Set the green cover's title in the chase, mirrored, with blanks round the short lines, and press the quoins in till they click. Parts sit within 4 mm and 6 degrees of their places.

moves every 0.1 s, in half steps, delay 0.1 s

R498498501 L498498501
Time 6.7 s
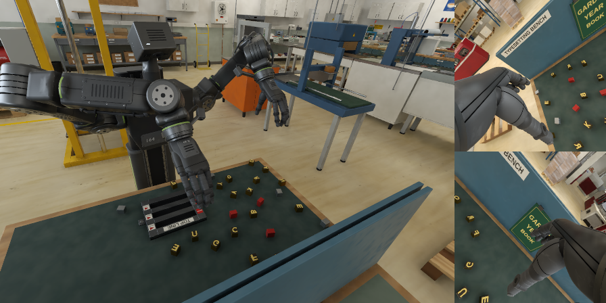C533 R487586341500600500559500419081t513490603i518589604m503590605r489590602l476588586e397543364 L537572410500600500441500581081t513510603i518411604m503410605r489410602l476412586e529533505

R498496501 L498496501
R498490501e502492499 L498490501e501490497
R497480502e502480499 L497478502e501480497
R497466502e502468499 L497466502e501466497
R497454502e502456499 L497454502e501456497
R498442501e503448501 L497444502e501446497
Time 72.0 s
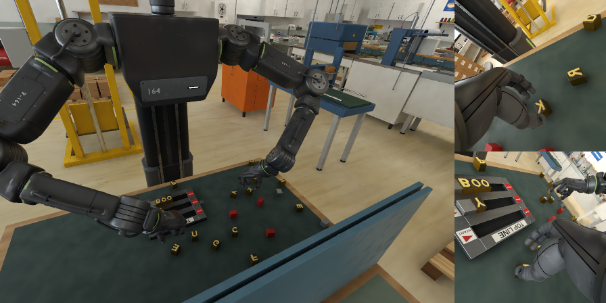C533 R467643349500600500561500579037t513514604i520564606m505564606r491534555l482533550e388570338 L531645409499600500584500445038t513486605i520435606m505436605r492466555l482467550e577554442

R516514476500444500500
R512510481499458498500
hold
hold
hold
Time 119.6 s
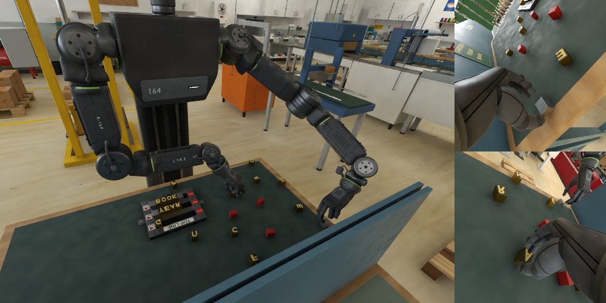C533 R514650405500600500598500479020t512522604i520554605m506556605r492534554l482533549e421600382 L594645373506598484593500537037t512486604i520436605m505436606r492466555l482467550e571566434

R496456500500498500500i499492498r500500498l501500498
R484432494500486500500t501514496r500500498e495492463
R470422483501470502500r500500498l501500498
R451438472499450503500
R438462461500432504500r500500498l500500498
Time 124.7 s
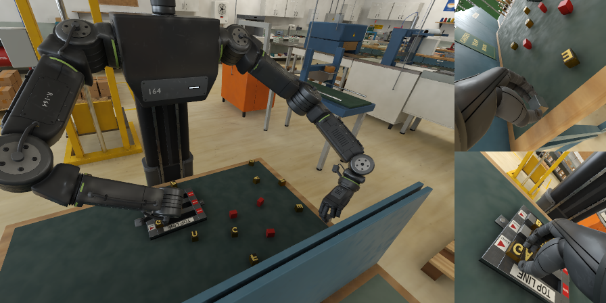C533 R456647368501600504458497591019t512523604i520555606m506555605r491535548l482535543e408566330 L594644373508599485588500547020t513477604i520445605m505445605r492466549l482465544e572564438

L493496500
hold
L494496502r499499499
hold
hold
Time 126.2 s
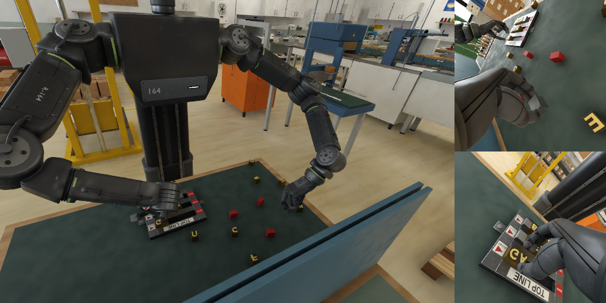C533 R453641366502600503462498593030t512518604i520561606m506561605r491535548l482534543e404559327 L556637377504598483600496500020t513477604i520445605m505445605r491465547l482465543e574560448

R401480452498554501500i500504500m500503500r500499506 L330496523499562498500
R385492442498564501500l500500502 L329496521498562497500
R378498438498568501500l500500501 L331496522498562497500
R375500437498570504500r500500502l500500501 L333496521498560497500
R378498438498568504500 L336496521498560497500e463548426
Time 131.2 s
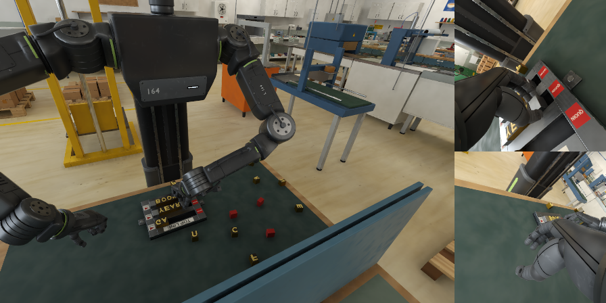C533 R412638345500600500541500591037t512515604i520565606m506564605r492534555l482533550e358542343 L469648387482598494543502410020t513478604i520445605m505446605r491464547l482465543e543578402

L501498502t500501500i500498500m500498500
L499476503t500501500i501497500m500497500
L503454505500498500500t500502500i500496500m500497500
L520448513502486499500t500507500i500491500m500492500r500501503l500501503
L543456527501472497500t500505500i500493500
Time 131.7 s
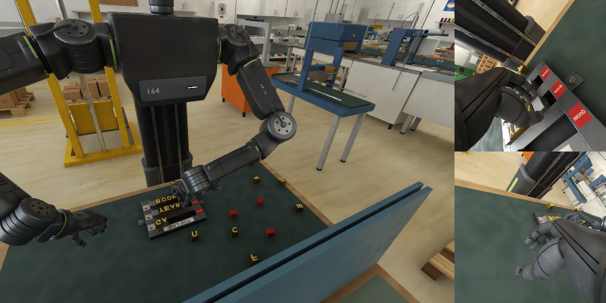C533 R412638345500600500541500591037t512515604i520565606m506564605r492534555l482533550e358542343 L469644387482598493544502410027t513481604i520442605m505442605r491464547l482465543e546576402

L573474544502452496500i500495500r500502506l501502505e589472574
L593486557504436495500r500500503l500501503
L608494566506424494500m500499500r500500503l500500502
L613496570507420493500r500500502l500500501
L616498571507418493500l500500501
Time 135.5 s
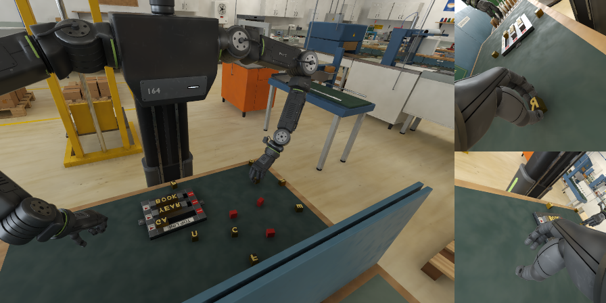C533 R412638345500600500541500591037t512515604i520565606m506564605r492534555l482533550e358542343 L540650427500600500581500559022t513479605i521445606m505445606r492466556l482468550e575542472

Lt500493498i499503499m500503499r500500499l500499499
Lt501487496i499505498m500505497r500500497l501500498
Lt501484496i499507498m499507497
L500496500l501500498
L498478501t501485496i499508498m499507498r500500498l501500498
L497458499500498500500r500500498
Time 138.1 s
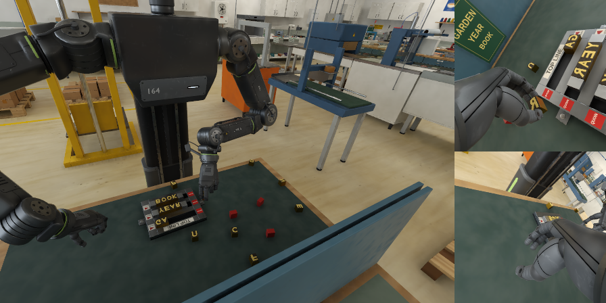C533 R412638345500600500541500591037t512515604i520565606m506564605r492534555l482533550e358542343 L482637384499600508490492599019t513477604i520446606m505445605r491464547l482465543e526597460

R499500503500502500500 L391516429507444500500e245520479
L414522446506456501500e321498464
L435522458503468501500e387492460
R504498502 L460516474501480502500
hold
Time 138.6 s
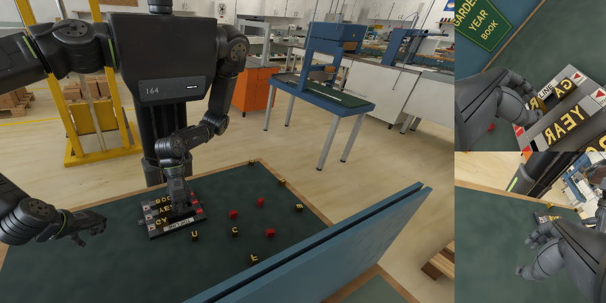C533 R412638345500600500542500591037t512515604i520565606m506564605r492534555l482533550e358542343 L463640372495599511458488590019t513477604i520446606m505445605r491464547l482465543e491599455

hold
L496500500
hold
hold
hold
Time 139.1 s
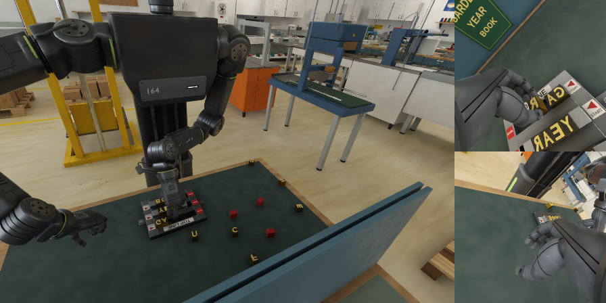C533 R412638345500600500542500591037t512515604i520565606m506564605r492534555l482533550e358542343 L461641370494599511455488589019t513477604i520446606m505445605r491464547l482465543e489599454

hold
L504498502
hold
L504498502
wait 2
L501504502500500496500
L503508501498498494500
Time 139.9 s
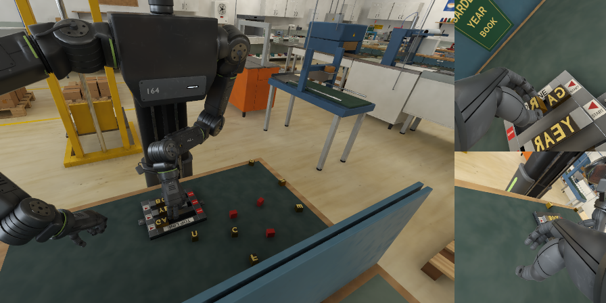C533 R412638345500600500542500591037t512515604i520565606m506564605r492534555l482533550e358542343 L462641370494599511455488589019t513477604i520446606m505445605r491464547l482465543e489599454

L500514500498498494500
L501518502e510504489
L501518502e518506487
L502518503e522506486
L503512501e518506487
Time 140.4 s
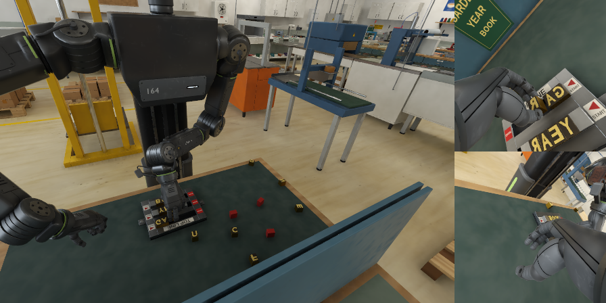C533 R412638345500600500542500591037t512515604i520565606m506564605r492534555l482533550e358542343 L462644370497599510454490588019t513477604i520446606m505445605r491464547l482465543e491600452

L503508501e512504490
L501506502493500497500e504500500
L499506503489500493500e496498512
L497508507483500492500
L494510506483500492500e486494523
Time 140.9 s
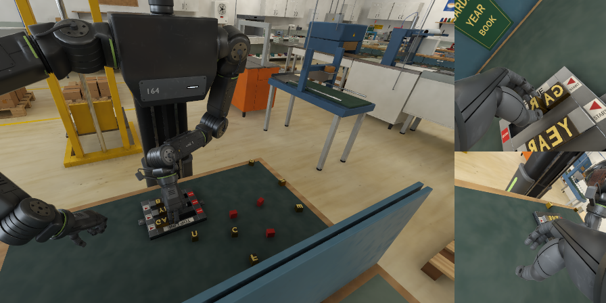C533 R412638345500600500542500591037t512515604i520565606m506564605r492534555l482533550e358542343 L462646370499600507454494589019t513478604i520446606m505446605r491464547l482465543e492600453

L493508504487500494500
L492506503
hold
L497500502497500499500
hold
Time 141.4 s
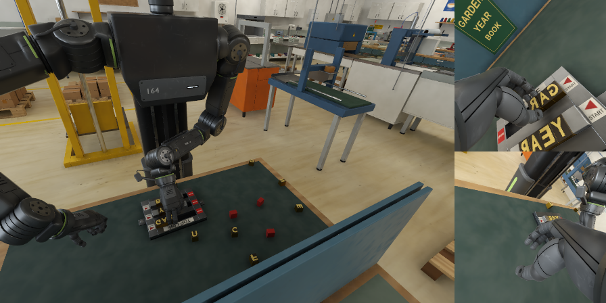C533 R412638345500600500542500591037t512515604i520565606m506564605r492534555l482533550e358542343 L461648370503600500454501589019t513478604i520446606m505446605r491464547l482465543e491599455

hold
hold
hold
hold
L501500502t500492499i499504499m500504499
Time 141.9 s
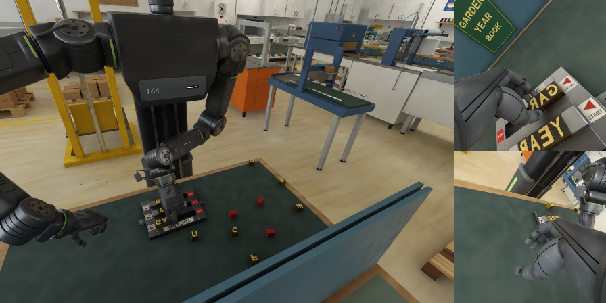C533 R412638345500600500542500591037t512515604i520565606m506564605r492534555l482533550e358542343 L461648370503600499454502589019t513478604i520446605m505446605r491464547l482465543e491599455

L501502502t501500500i500501500m500501500
Lt500501500i500499500m500499500
L501496502t500501500i500498500m500498500
L501476502t500501500i500497500m500497500
L504454507t500502500i500497500m500497500
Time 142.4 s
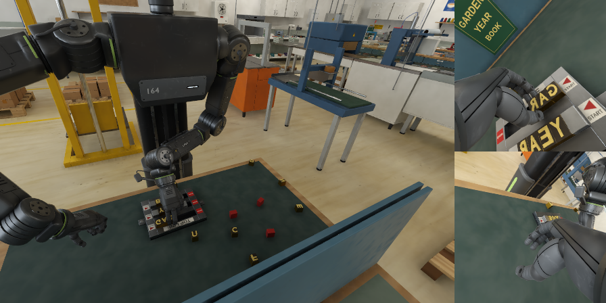C533 R412638345500600500542500591037t512515604i520565606m506564605r492534555l482533550e358542343 L461647370503600499454502589024t513480605i520444606m505444606r491464547l482465543e490599455

L517450523500496500500t500507500i500491500m500492500r500500502l500500502e483490537
L536458546500492500500t500506500r500501503l500501503e475480568
L563474574500486500500t500504500r500502506l501502505e483470596
L584488596500480500500i500498500r500500504e510466610
L597496612500476500500r500500502l500500503e537464614
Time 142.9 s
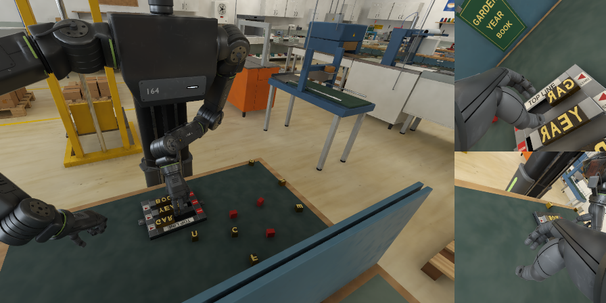C533 R412638345500600500542500591037t512515604i520565606m506564605r492534555l482533550e358542343 L468640379502600500448501586038t512486605i520435606m505436606r491466552l482467547e489596468

L603498617500474500500r500500502l500500501e555460612
L604500619500474500500l500500502e547446615
L604500619500474500500e538434613
L602500620502476499500r500500502
L603498622501476497500
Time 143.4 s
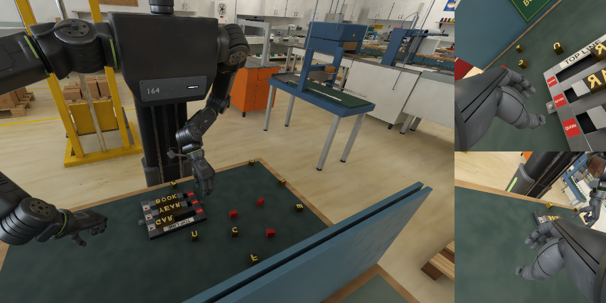C533 R412638345500600500542500591037t512515604i520565606m506564605r492534555l482533550e358542343 L488640402501600500435500576038t512486605i520435606m505436606r491466554l482467550e498585491

L603498622501474497500e577420588
L605500621499474498500e588414579
L604500619500474500500e590408571
L605500618500474500500e589402562
L604500619500474500500e612400545
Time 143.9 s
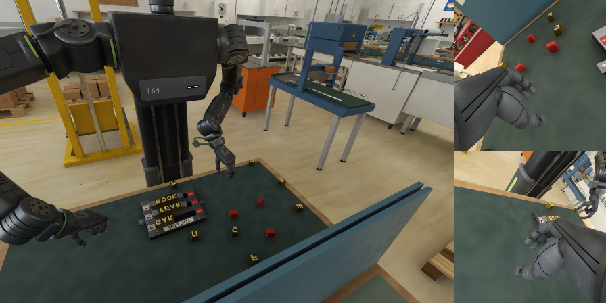C533 R412638345500600500542500591037t512515604i520565606m506564605r492534555l482533550e358542343 L509640425501600500423501563038t512486605i520435606m505436606r491466555l482467550e514568507

L604500619500474500500e640400523
L604500619500474500500e659400496
L604502616500476500500e673404466
L596512607502478499500e657422448
L588520594502480499500e625444442
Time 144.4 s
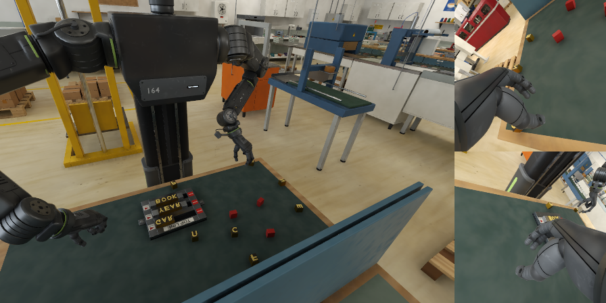C533 R412638345500600500542500591037t512515604i520565606m506564605r492534555l482533550e358542343 L528640448500600499413500550038t512486605i520435606m505436606r491466555l482467550e544549506

L570526577502482499500e586470448
L553526557e555486460
L532518536502492499500e532494475
L517510520e518496487
hold
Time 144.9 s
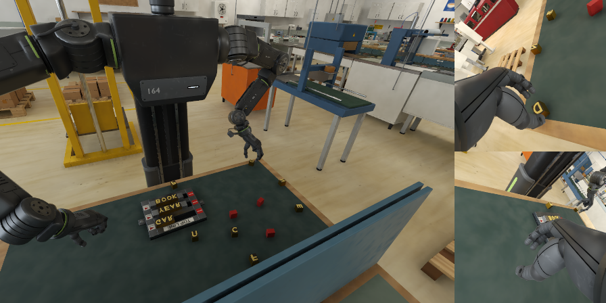C533 R412638345500600500542500591037t512515604i520565606m506564605r492534555l482533550e358542343 L538644458500600500410500543038t512486605i520435606m505436606r491466555l482467550e556544499

hold
hold
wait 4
L497500499
hold
hold
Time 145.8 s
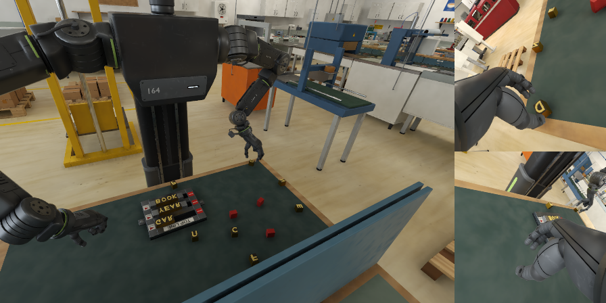C533 R412638345500600500542500591037t512515604i520565606m506564605r492534555l482533550e358542343 L538645458500600500409500543038t512486605i520435606m505436606r491466555l482467550e556545499

hold
hold
L502512503499496498500t500494500i500506500m500506500e494514499
L503524505499492498500e492522498
L502530503t500494500i500506500m500506500e490526499
L499526503t500495500i500507500m500506500
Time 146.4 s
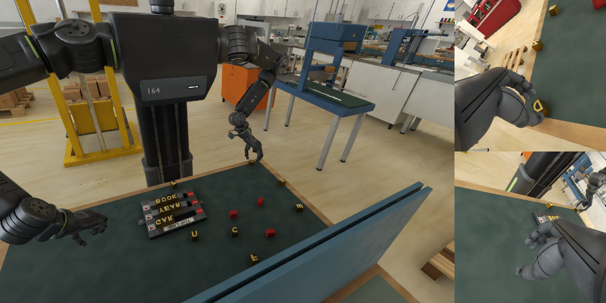C533 R412638345500600500542500591037t512515604i520565606m506564605r492534555l482533550e358542343 L538647459501600500408501540028t513481605i520441606m505441606r491466555l482467550e555547499

L499518503t500495500i500507500m500506500
Lt500495500i500507500m500506500
Lt500497499i500503499m500502499
Lt501491497i499504498m500504498r500500499l501500499
Lt501485495i499506497m500506496r500500498l501500498
Lt501483495i499507498m500507497
Li499508498r500500498l501500498
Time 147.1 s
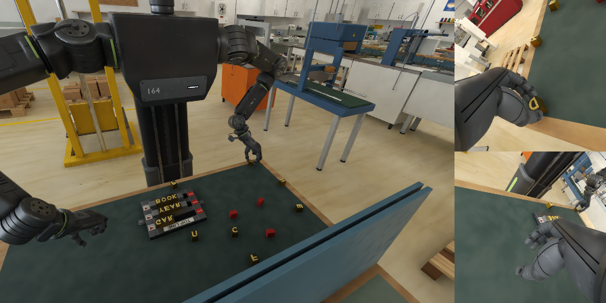C533 R412638345500600500542500591037t512515604i520565606m506564605r492534555l482533550e358542343 L538650459501600500408501539020t513478604i520446605m506446605r491466554l482467549e554549499

L500496500r500500498l501500498
L500478500t502485496r500500498
L495456496r500500498l500500498e533474481
L482434478501504502500e542470473
L462424455501510502500r500500498l500500498e531480478
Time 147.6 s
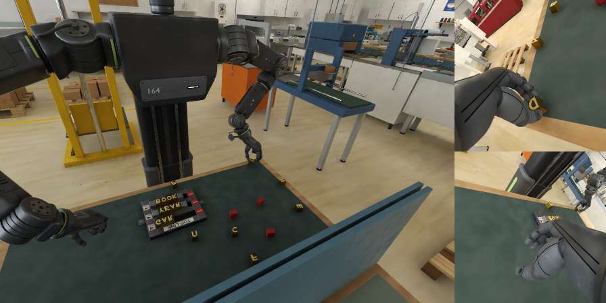C533 R412638345500600500542500591037t512515604i520565606m506564605r492534555l482533550e358542343 L538646459500600500408500539020t512478604i520446605m506445605r492466551l483467546e558546497

L437440424502518503500
L415464400502524503500
L403484384500528504500r500499498l500499499
L395494375500530504500e386610532
L393496372502530506500e351616530
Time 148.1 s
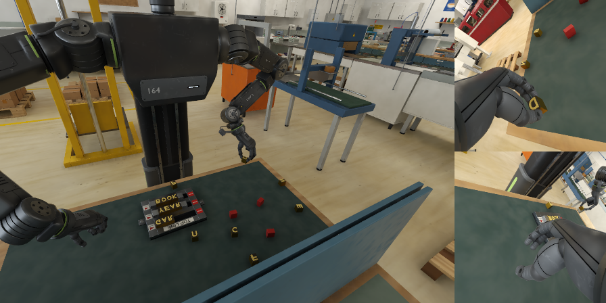C533 R412638345500600500542500591037t512515604i520565606m506564605r492534555l482533550e358542343 L524637442499600502414498551020t513478604i520446605m506445605r492466549l482467544e549556499

L393498369502530506500e321616521
L395498368502530506500r500499499l500499499e306610500
L396498369500530504500e296600478
L396498369500532504500e294588455
L396498369500532504500e299572433
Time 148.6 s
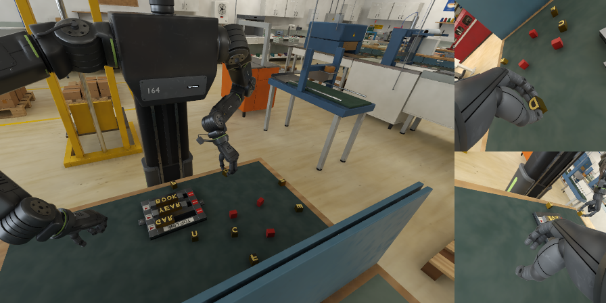C533 R412638345500600500542500591037t512515604i520565606m506564605r492534555l482533550e358542343 L503637417496600505426494567019t513478604i520446605m506445605r492464548l482465543e512578499

L396498369502530503500e336566410
L395498368502530503500
L393498369503530505500
L394500370503530505500e439556373
L403506381502528506500e466552375
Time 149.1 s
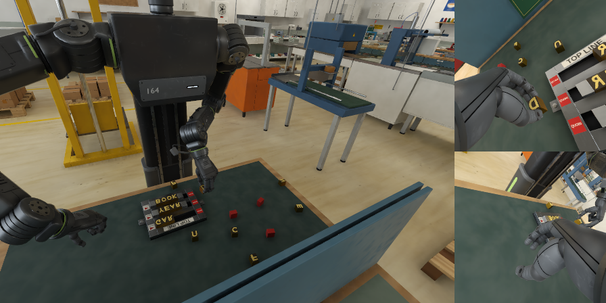C533 R412638345500600500542500591037t512515604i520565606m506564605r492534555l482533550e358542343 L482637392495600509441490580019t513478604i520446605m506445605r492464547l482465543e487591479

L415514395500526504500e499550380
L432520420502520503500e524542395
L451522441501516502500e532532416
L471516466e524520445
Le515510471
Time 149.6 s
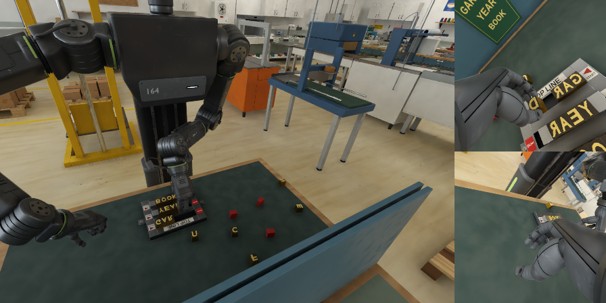C533 R412638345500600500542500591037t512515604i520565606m506564605r492534555l482533550e358542343 L467640374495599511454488588019t513478604i520446605m506445605r492464547l482465543e489598459

hold
Lt503484496
hold
hold
hold
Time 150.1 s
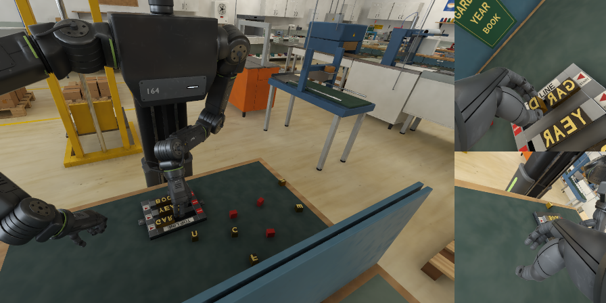C533 R412638345500600500542500591037t512515604i520565606m506564605r492534555l482533550e358542343 L466641373495599511455488589019t514477605i520446606m506445605r492464547l482465543e490599458

hold
hold
L502498503
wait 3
L503504501499502498500
L503510501
L503516501498502497500
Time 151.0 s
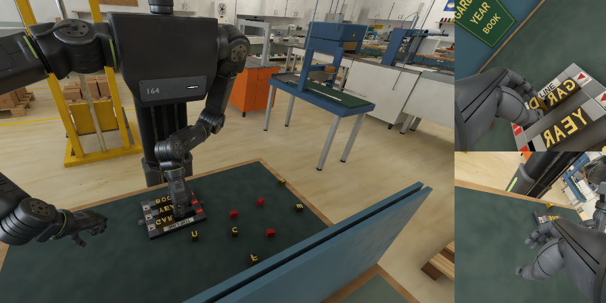C533 R412638345500600500542500591037t512515604i520565606m506564605r492534555l482533550e358542343 L466642372495599511456488589019t514477605i520446606m506445605r492464547l482465543e490599458

L503520501
L501518502
L501516502498500501500
L503512501
Lt501485495
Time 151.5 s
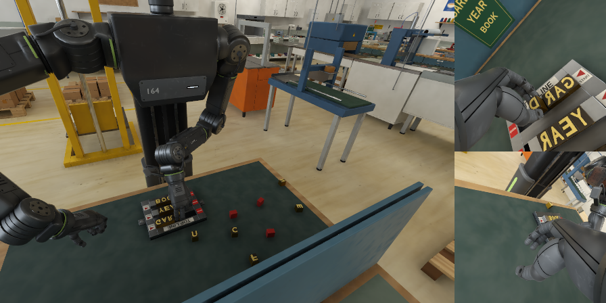C533 R412638345500600500542500591037t512515604i520565606m506564605r492534555l482533550e358542343 L466645372496599510456489589019t514477605i520446606m506445605r492464547l482465543e491599458

L503506501493500497500
L499506503489500493500
L497510507483500492500
L494512506482500490500
L493508504
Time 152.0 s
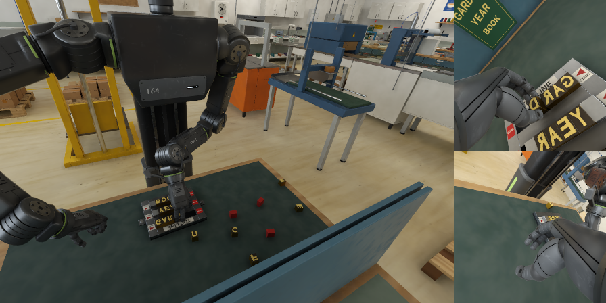C533 R412638345500600500542500591037t512515604i520565606m506564605r492534555l482533550e358542343 L466647372500600503456498590019t513478604i520446605m506446605r492464547l482465543e492599460

L494506502491500496500
hold
hold
hold
hold
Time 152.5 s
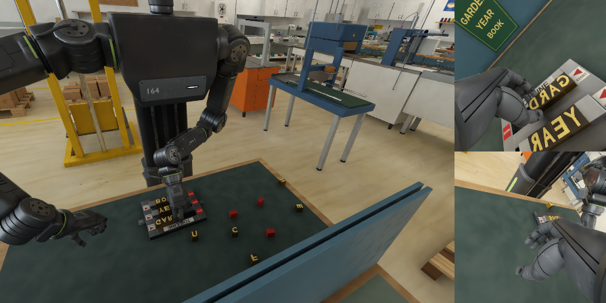C533 R412638345500600500542500591037t512515604i520565606m506564605r492534555l482533550e358542343 L465648372502600499456502590019t513478604i520446605m506446605r492464547l482465543e492599460

L499500503t501488497i499506498m499504498
Lt500496499i500502499m500502499
Lt500501500i500499500m500499500
L501496502t500502500i500499500
L501476502t500502500i500498500m500498500
L507454503500504500500t500502500i500498500m500498500
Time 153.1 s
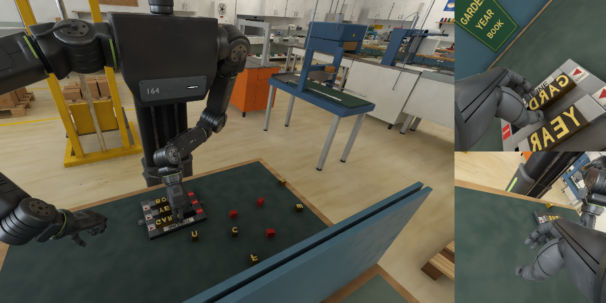C533 R412638345500600500542500591037t512515604i520565606m506564605r492534555l482533550e358542343 L465648372502600499456502590023t513480604i520445605m506445605r492464547l482465543e492599460

L528450506500514500500t500505500i500493500m500494500r500500501l500500501
L558460513500530500500t500506500i500492500m500492500r500501504l500501503
L599476518500550500500t500504500r500501503e634502524
L631488524500566500500r500501506l501502504e690490524
L651494525500578500500r500501504l500500503
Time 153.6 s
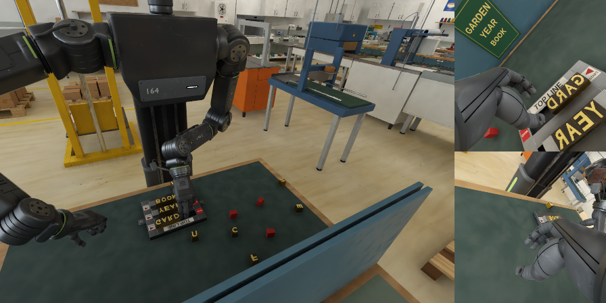C533 R412638345500600500542500591037t512515604i520565606m506564605r492534555l482533550e358542343 L475641374501600499472502596037t513486604i520436605m506436605r492465551l482466546e508599465

L661496526501582502500r500501504
L662494528501584502500r500500502l500500501
L664494527501584502500l501501502
L665494528501584502500
L666496527501584502500
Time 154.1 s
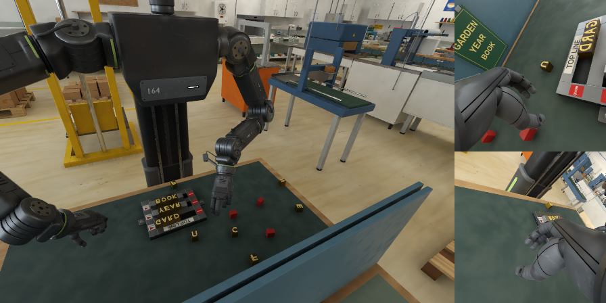C533 R412638345500600500542500591037t512515604i520565606m506564605r492534555l482533550e358542343 L505640378501600499529501596038t513486604i520436605m506436605r492466555l482467549e554581464

L669496528501580502500
L673496526503576501500
L673496523500574500500
L672494521498576501500
L666494523497580502500
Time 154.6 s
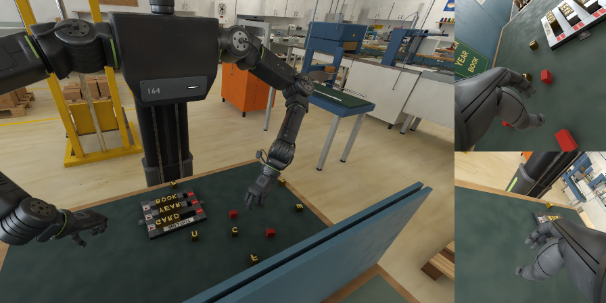C533 R412638345500600500542500591037t512515604i520565606m506564605r492534555l482533550e358542343 L538641384501600501576498565038t513486604i520436605m506436605r492466555l482467550e574557457

L659494523498582504500
L644502522498578504500
L628514518499570503500
L601522517499556503500
L572526513501542502500
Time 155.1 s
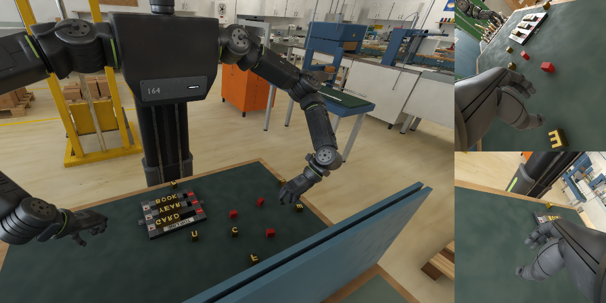C533 R412638345500600500542500591037t512515604i520565606m506564605r492534555l482533550e358542343 L568642388500600499598500520038t513486604i520436605m506436605r492466555l482467550e575559449

L544520510503526501500
L521512508502514499500
hold
hold
hold
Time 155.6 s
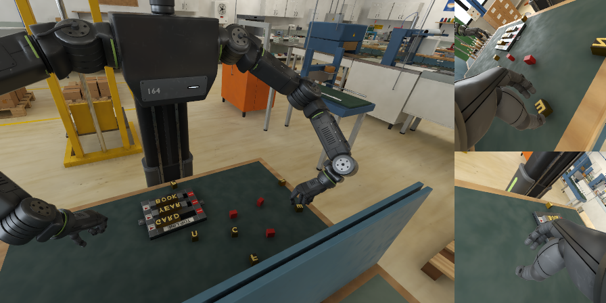C533 R412638345500600500542500591037t512515604i520565606m506564605r492534555l482533550e358542343 L575644389499600500600501505038t513486604i520436605m506436605r492466555l482467550e574562444

hold
L498500501
hold
L497500499
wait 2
L498500501
hold
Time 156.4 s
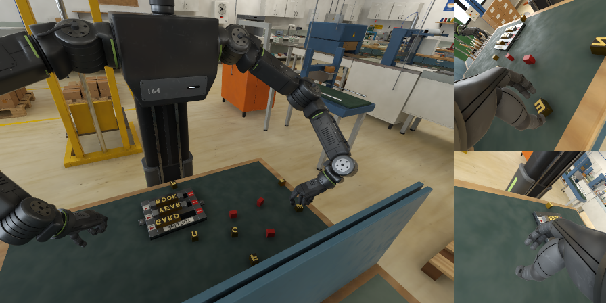C533 R412638345500600500542500591037t512515604i520565606m506564605r492534555l482533550e358542343 L575645389500600500600500505038t513486604i520436605m506436605r492466555l482467550e573562444

hold
L499512503500490500500t500495500i499505500m500505500
L499524503500482500500
L499528503500482500500i500505500m500505500
L499526503t500496500i500505500m500505500
Lt500496500i500505500m500505500
Li500505500m500505500
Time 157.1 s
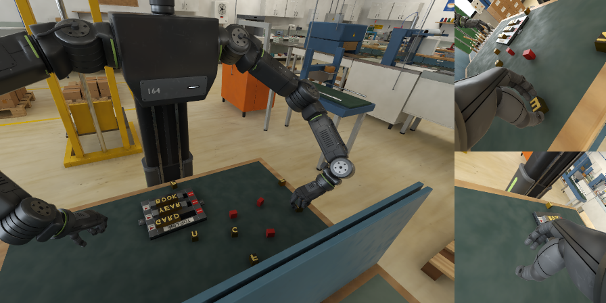C533 R412638345500600500542500591037t512515604i520565606m506564605r492534555l482533550e358542343 L575649389499600500599501513026t513480604i520442605m506442605r492466555l482467550e572564443

Lt500496500i500506500m500505500
Lt500499500i500501500m500501500
Lt500493499i499502499m499502499r500500499l500500499
Lt501487496i499504498m499504497r500500497l500500498
Lt501484495i499507498m499506497
